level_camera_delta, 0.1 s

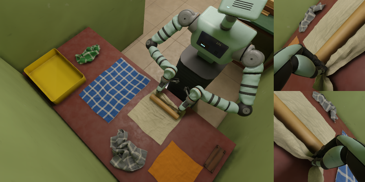R 186 1126 489, 0 100 0, -68 0 -73, 0, tips 13 33 105, 19 41 105, 4 37 104. L 329 1130 351, 0 100 0, 69 0 73, 0, tips 12 -38 103, 18 -36 103, 4 -38 104. Base. Camera 1178, 1 91 40, 100 -1 0

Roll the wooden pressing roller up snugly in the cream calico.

R495495495500500500500t506538477i495473484m501489493 L496495496t506468480i497519488m501511494 B500500500
